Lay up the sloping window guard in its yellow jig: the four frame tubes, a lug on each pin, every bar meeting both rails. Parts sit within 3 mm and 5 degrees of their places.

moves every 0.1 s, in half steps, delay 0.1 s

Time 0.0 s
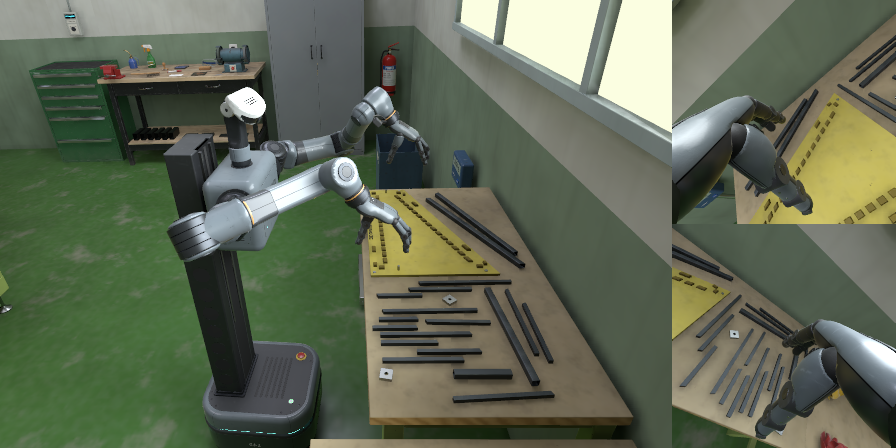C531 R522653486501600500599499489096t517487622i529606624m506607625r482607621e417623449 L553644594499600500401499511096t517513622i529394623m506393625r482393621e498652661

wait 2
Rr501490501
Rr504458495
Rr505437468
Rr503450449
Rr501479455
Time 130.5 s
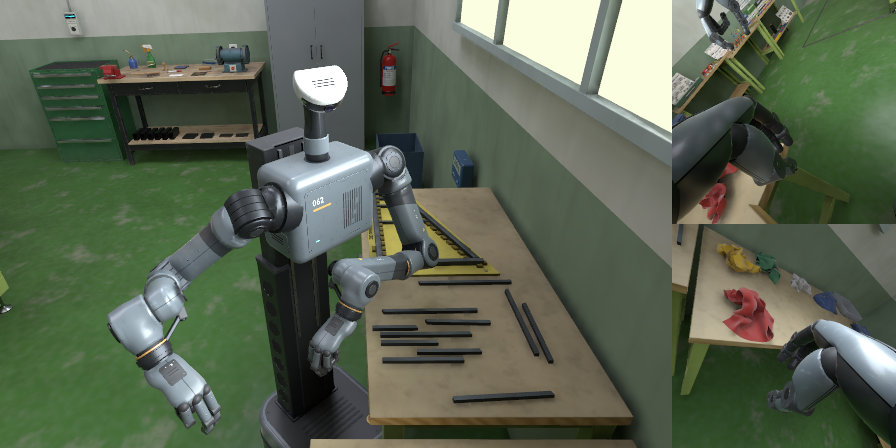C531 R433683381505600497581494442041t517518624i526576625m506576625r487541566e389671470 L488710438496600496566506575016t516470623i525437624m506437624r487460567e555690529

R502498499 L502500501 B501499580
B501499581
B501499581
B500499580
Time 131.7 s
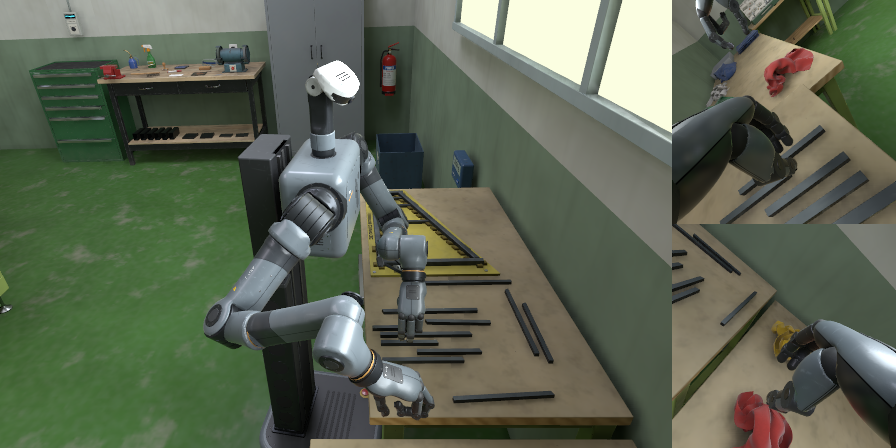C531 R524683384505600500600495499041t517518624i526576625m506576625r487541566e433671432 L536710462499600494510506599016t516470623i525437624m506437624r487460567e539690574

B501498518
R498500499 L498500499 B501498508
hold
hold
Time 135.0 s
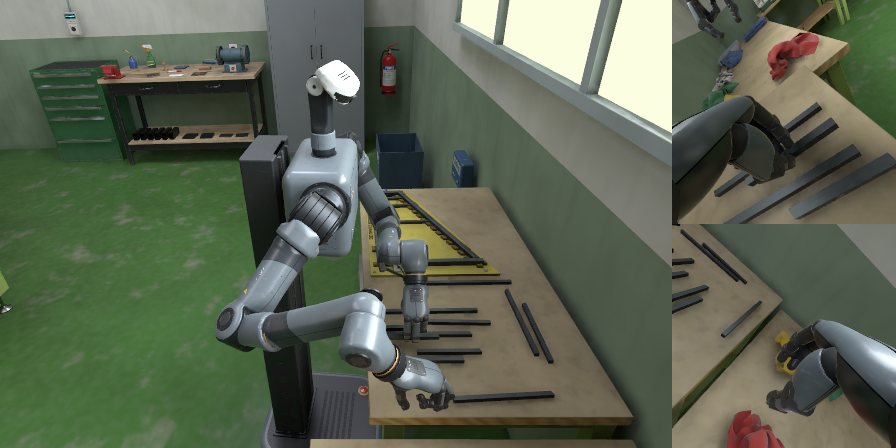C531 R532683387505600500600495505041t517518624i526576625m506576625r487541566e439671430 L539716467499600494504506600005t516465623i524443624m506443624r487460559e534691580

L500492500
hold
Lt506466483r500499499
L501498502
L505492505
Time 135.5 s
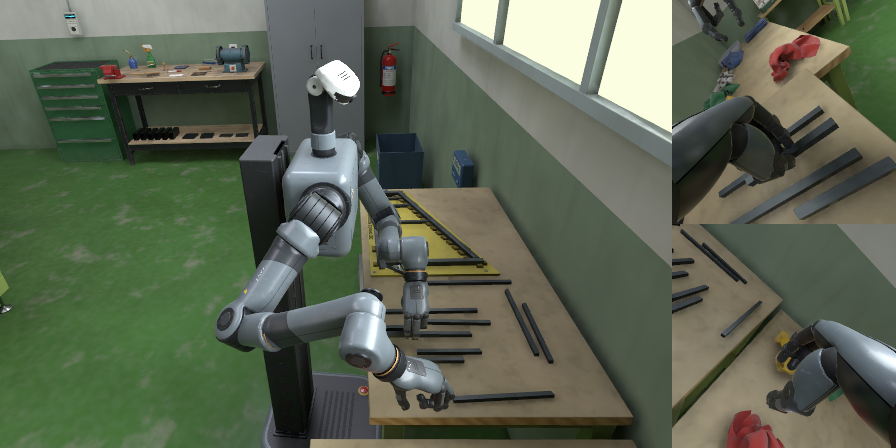C531 R532683387505600500600495505041t517518624i526576625m506576625r487541566e439671430 L539715467499600494504506600005t516465623i524443624m506443624r487458557e535691580

L514482515
L533472537
L554470562
L575476588
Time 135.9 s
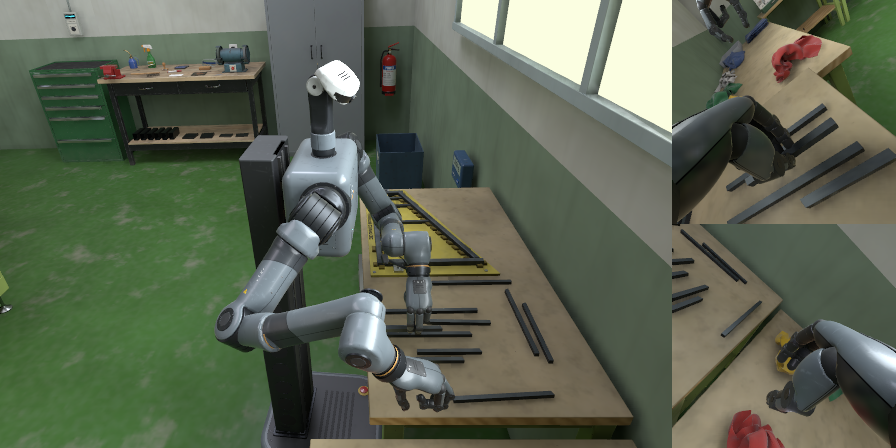C531 R532683387505600501600495505041t517518624i526576625m506576625r487541566e439671430 L544711473499600494504506600005t516465623i524443624m506443624r487458557e537689587

L584486606
L583494612
L578498614499502498500e489470592
L572500615e480468588
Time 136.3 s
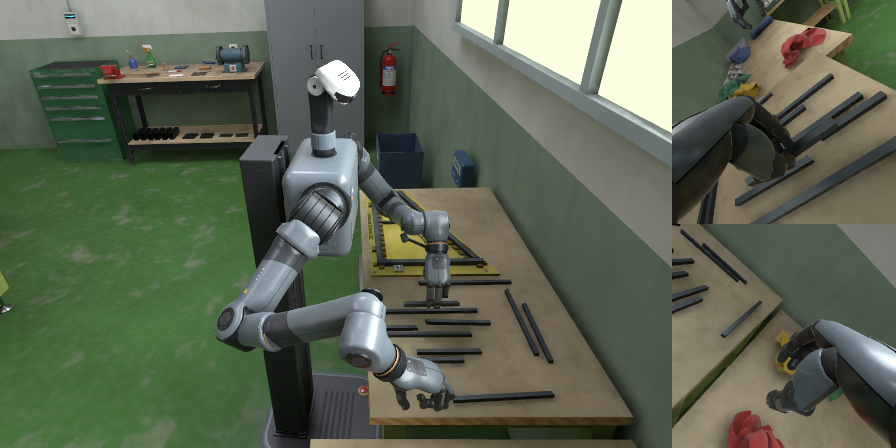C531 R532683387505600500600495505041t517518624i526576625m506576625r487541566e439671430 L562708496499600494504507600005t516465623i524443624m506443624r487458557e537683607

L564500618502500499500
L558500617
L551500617502500499500
L544500619
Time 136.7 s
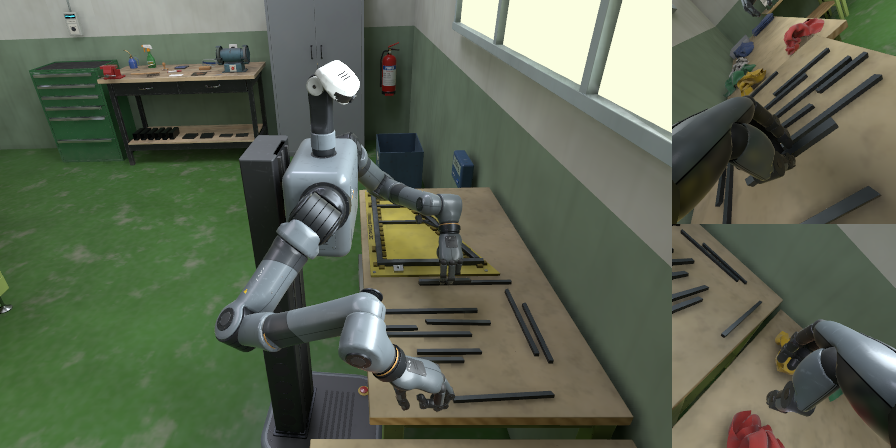C531 R532683387505600500600495505041t517518624i526576625m506576625r487541566e439671430 L575709521500600493504507600005t516465623i524443624m506443624r486458557e531674625

L536500619
L527500619502500499500
L521500619e451460548
L516500622502500499500
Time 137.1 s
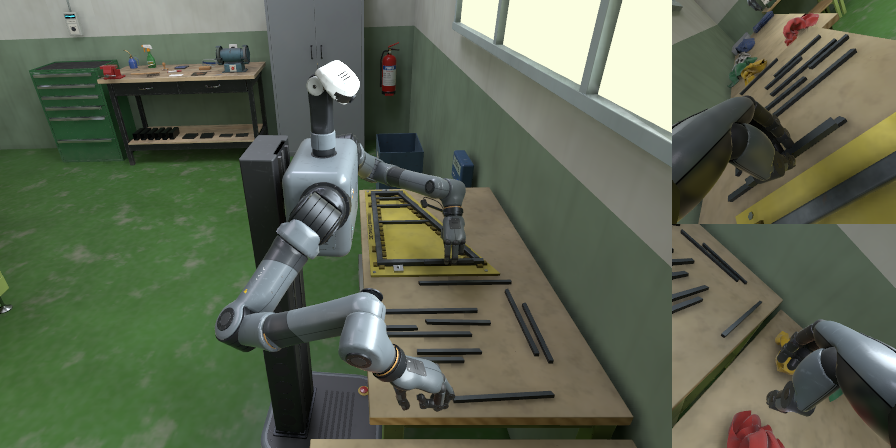C531 R532683387505600500600495505041t517518624i526576625m506576625r487541566e439671430 L582708547501600494504506600005t516465623i524443624m506443624r486458557e521664637

L510502624
L501502622
L493500622502500499500
L485500624
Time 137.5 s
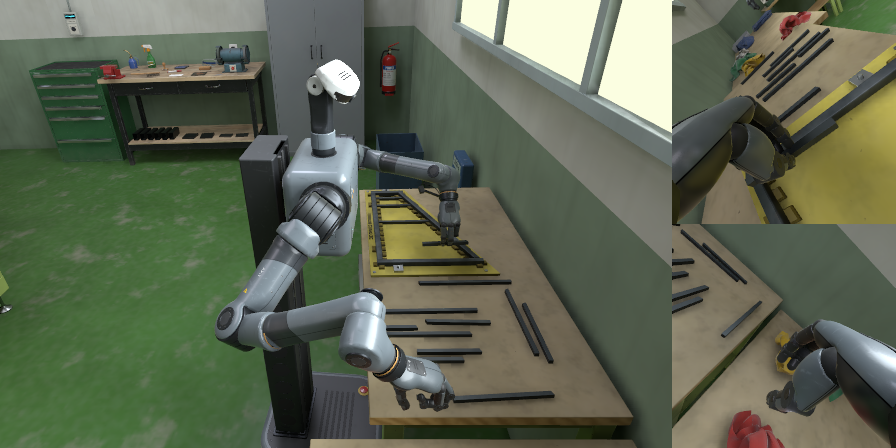C531 R532683387505600500600495505041t517518624i526576625m506576625r487541566e439671430 L584708573502600493504506600005t516465623i524443624m506443624r486458557e509655645

L479502625
L473502625
L465502627
L455502628
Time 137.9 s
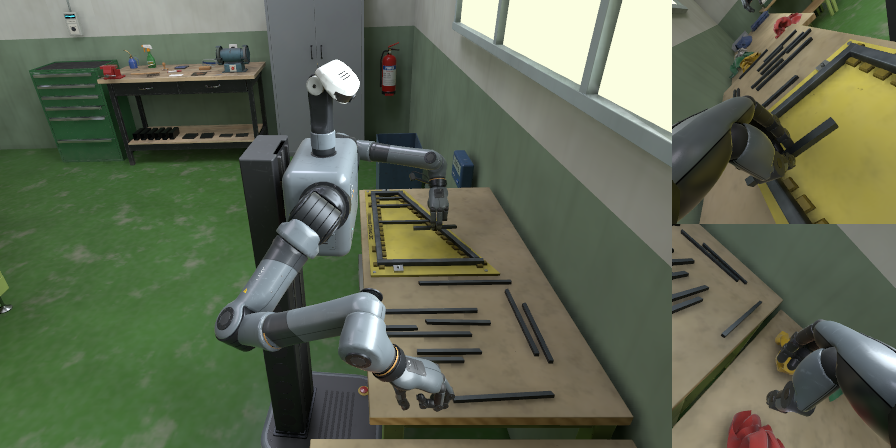C531 R532683387505600500600495505041t517518624i526576625m506576625r487541566e439671430 L580708597503600493504506600005t516465623i524443624m506443624r486458557e499650648

L449502627500500500500
L443502629
L435504629502500501500
L433508623e458488497
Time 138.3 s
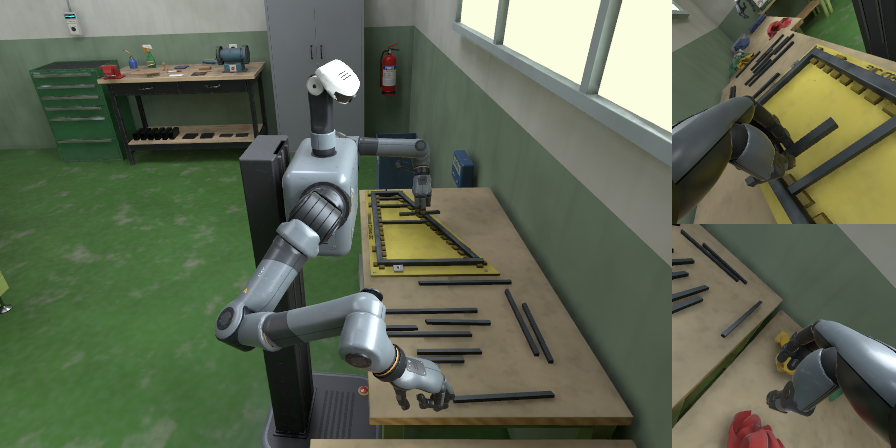C531 R532683387505600500600495505041t517518624i526576625m506576625r487541566e439671430 L568708627504600493505507600005t516465623i524443624m506443624r486458557e483648647

L434512610e466490497
L447516582e479494497
L463520555
L479518528
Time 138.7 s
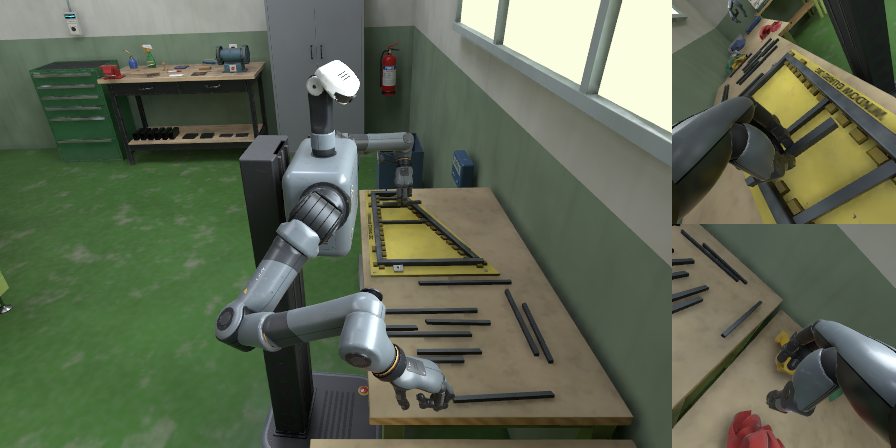C531 R532683387505600500600495505041t517518624i526576625m506576625r487541566e439671430 L555711648504600493505506600005t516465623i524443624m506443624r487458557e478647647

L490514511
hold
hold
Lt505467484r500499500
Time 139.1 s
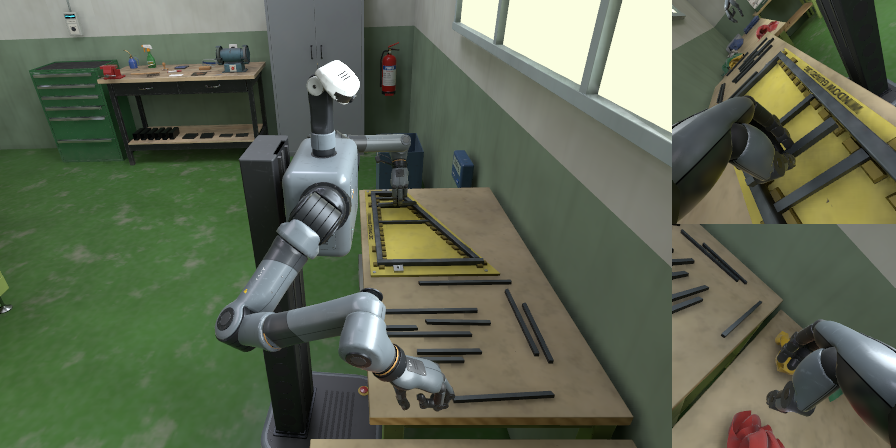C531 R532683387505600500600495505041t517518624i526576625m506576625r487541566e439671430 L554713651503600494504506600005t516465623i524443624m506443624r486458557e478647647

hold
L499502498
L499510498499502496500
L497516497498502494500
L495514497
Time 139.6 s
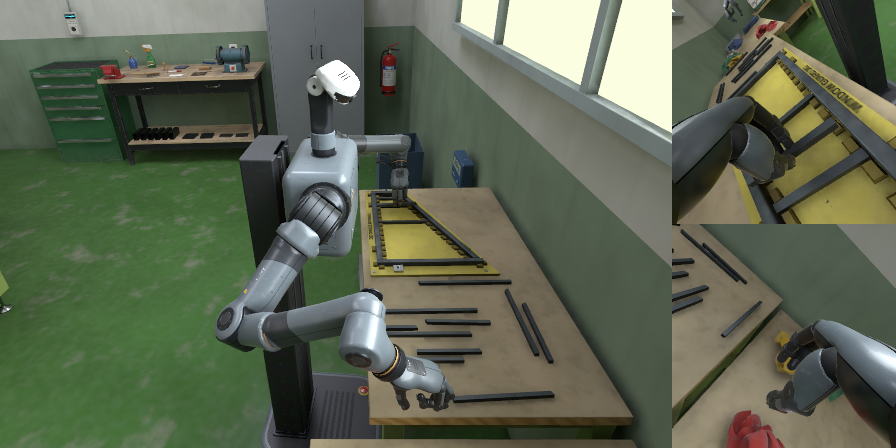C531 R532683387505600500600495505041t517518624i526576625m506576625r487541566e439671430 L554715650505600493505506600005t516465623i524443624m506443624r486457557e478648646

L494510500500500500500
L496508501499500504500
L499508502500500508500
L502508506
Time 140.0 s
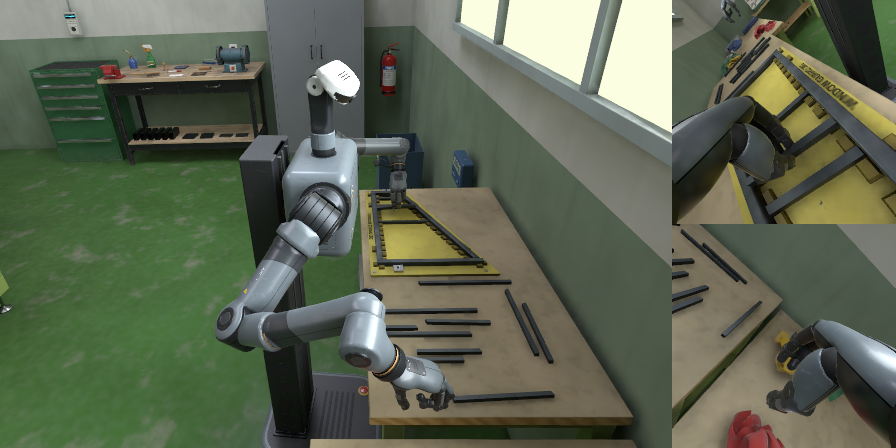C531 R532683387505600500600495505041t517518624i526576625m506576625r487541566e439671430 L552717650504600493505507600005t516465623i524443624m506443624r486457557e478649646

L503508510501500504500
L502508508501500504500
L501508504
L498510501
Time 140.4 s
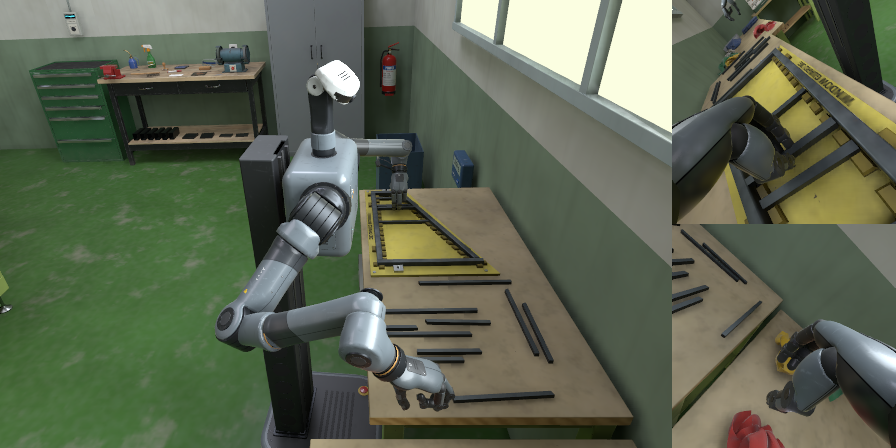C531 R532683387505600500600495505041t517518624i526576625m506576625r487541566e439671430 L553720652500600493505507600005t516465623i524443624m506443624r486457557e481649646

L500508500
hold
hold
hold
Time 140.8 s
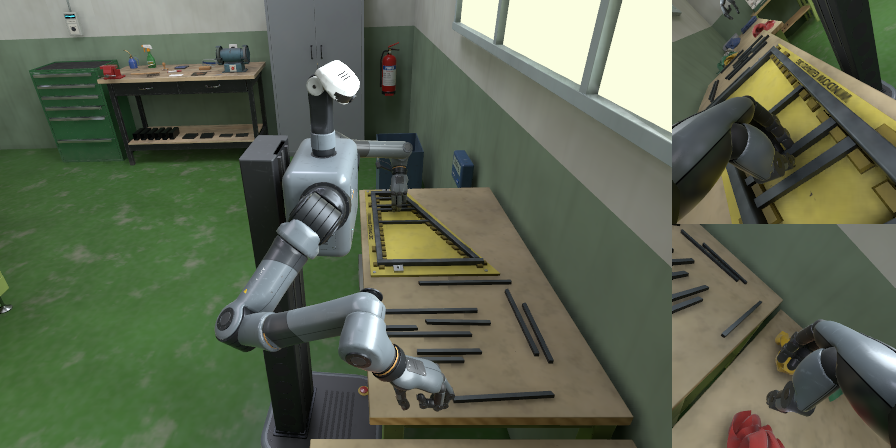C531 R532683387505600500600495505041t517518624i526576625m506576625r487541566e439671430 L553721652500600494505506600005t516465623i524443624m506443624r486457557e481650646

L500500500t502482494i499510497m500510496
L500502500t501500500i500501500m500501500
L499500498t500501500i500499500m500499500
L500496500t500501500i500498500m500498500
L500482500t500500499i500498499m500498499
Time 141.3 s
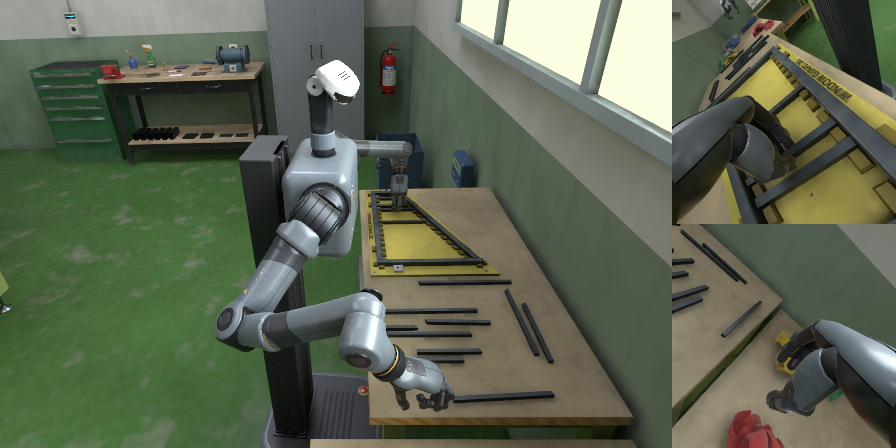C531 R532683387505600500600495505041t517518624i526576625m506576625r487541566e439671430 L553721652500600494505506600009t517468623i525442625m506442625r486457557e481650646

L501468498t500501499i500497499m500497499
L506454490t500502500i500498500m500497500r500500501
L514448476i500498501r500501505e498476507
L534460448r500503507
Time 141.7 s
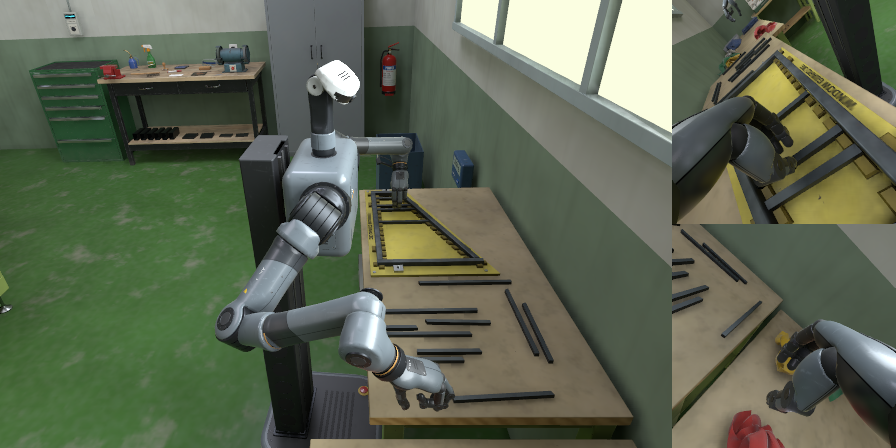C531 R532683387505600500600495505041t517518624i526576625m506576625r487541566e439671430 L554713651500600494505506600014t516469623i525438624m506438624r486457557e480646647

L549478421i500499500m500499500r500502507
L562490397r500501505
L566496383
L565498377e550508503
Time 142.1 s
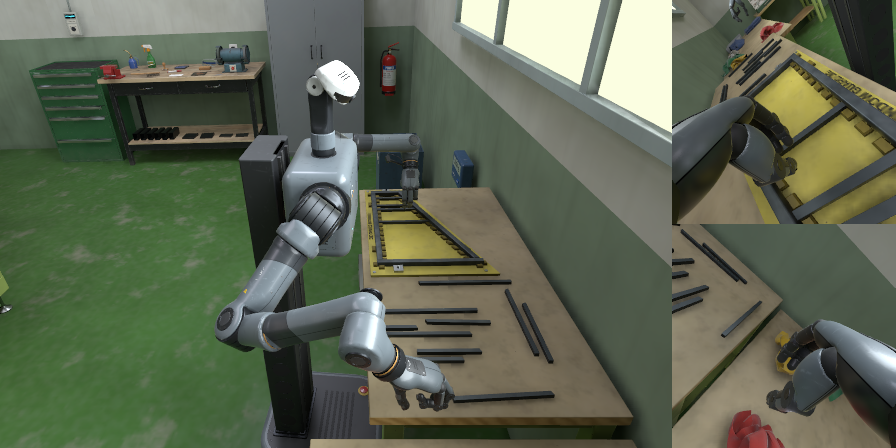C531 R532683387505600500600495505041t517518624i526576625m506576625r487541566e439671430 L565709632499600494505506600016t516470623i525437624m506437624r487460565e486647648

L558500375r500500501e554508502
L552500377e556512500
L547500374e559518495
L542498375e560522490
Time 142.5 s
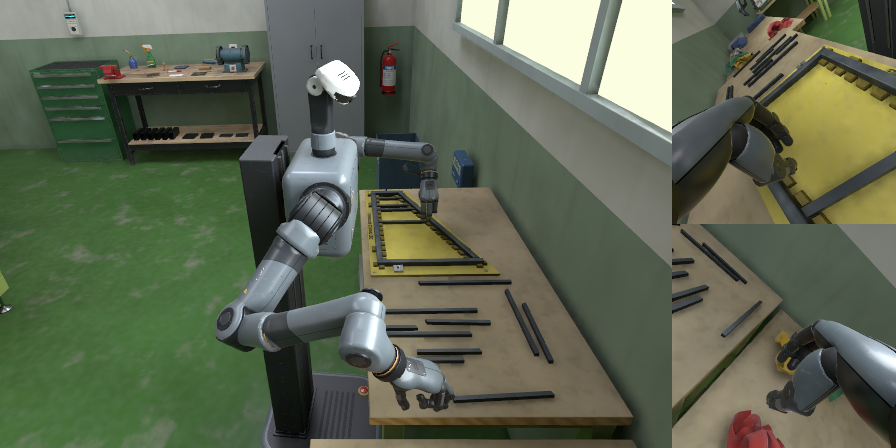C531 R532683387505600500600495505041t517518624i526576625m506576625r487541566e439672430 L576709609499600494505506600016t516470623i525437624m506437624r487460567e496649648

L536500377e559526487
L529500376498498499500
L523498376
L517500376
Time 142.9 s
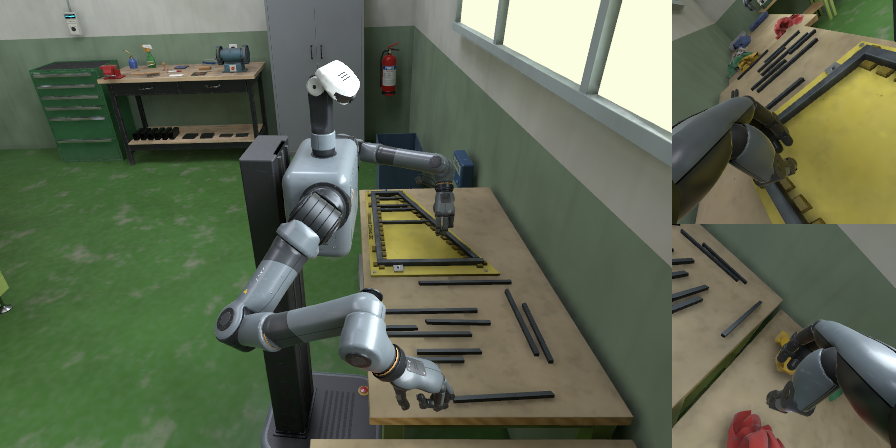C531 R532683387505600500600495505041t517518624i526576625m506576625r487541566e439671430 L584709578499600494505506600016t516470623i525437624m506437624r487460567e513656644

L510500375
L505500377
L499500378
L493500378
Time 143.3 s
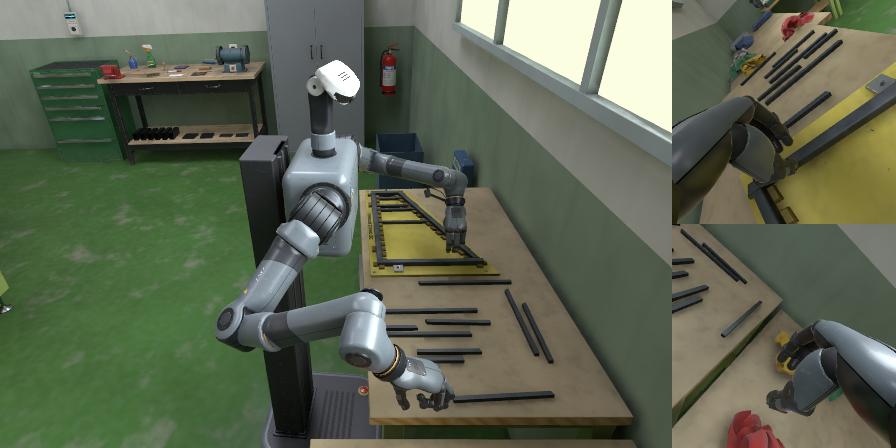C531 R532683387505600500600495505041t517518624i526576625m506576625r487541566e439671430 L586709552499600494505506600016t516470623i525437624m506437624r487460567e526664635

L486498377
L480500377
L476500376
L468500378
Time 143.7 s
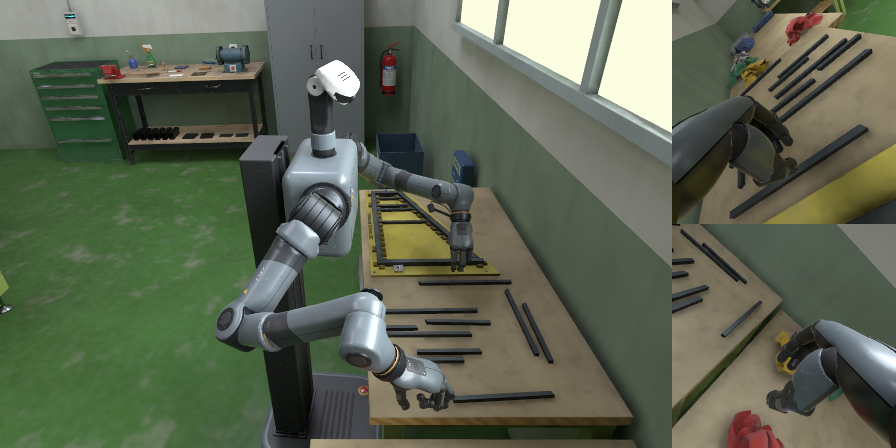C531 R532683387505600500600495505041t517518624i526576625m506576625r487541566e439671430 L583709525499600494505506600016t516470623i525437624m506437624r487460567e537673622

L462500378498498501500
L455500377
L451500378e521534408
L443500378
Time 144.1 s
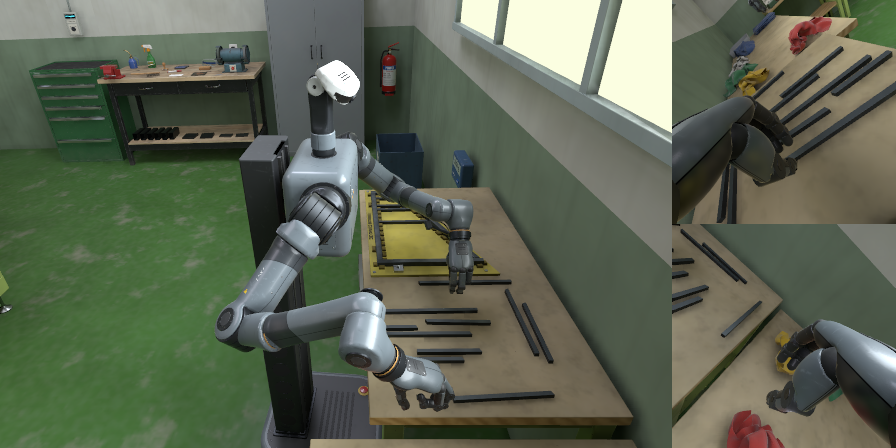C531 R532683387505600500600495505041t517518624i526576625m506576625r487541566e439671430 L576709502498600494504506600016t516470623i525437624m506437624r487460567e543678608

L437500380
L431500380
L425502379
L425508387e507500407
